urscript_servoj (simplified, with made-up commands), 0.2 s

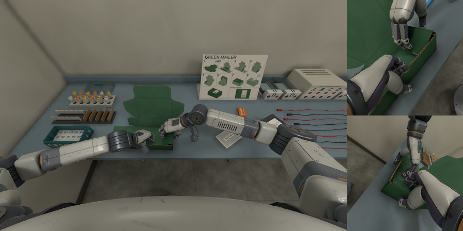R joints 53 33 -79 103 76 -47 -28, 438 18 50, 2 10 -99, 4 99 10, 47, tips 15 22 123, 21 83 125, 4 85 125, -12 81 122, -28 77 109. L joints 36 55 -74 125 27 -56 53, 401 137 18, -8 -7 -99, -91 42 5, 46, tips 15 -17 124, 20 -80 125, 4 -76 123, -12 -76 121, -27 -77 109. Torso joints 732. Base. Head 0 52. Camera 120 1 637, 62 0 -78, 0 -100 0
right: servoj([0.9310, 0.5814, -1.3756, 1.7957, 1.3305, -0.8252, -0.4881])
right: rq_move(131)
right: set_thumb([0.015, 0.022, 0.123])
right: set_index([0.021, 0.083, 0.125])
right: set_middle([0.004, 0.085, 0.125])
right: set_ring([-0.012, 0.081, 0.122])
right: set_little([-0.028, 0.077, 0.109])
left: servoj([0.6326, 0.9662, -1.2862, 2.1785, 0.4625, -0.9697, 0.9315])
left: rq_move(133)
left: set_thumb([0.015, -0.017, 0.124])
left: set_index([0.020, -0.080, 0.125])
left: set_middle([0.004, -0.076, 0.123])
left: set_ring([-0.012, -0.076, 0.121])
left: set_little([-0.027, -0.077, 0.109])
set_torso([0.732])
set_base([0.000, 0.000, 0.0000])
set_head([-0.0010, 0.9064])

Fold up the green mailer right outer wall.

right: servoj([0.9256, 0.5827, -1.3866, 1.7659, 1.3375, -0.8401, -0.5039])
right: rq_move(170)
right: set_thumb([0.015, 0.023, 0.123])
right: set_index([0.021, 0.074, 0.125])
right: set_middle([0.004, 0.078, 0.125])
right: set_ring([-0.012, 0.079, 0.122])
right: set_little([-0.028, 0.076, 0.109])
left: servoj([0.6400, 0.9507, -1.2998, 2.1456, 0.5014, -0.9765, 0.9109])
left: rq_move(128)
left: set_index([0.021, -0.082, 0.126])
left: set_middle([0.004, -0.078, 0.125])
set_torso([0.730])
set_base([0.000, 0.000, -0.0006])
set_head([-0.0030, 0.9066])
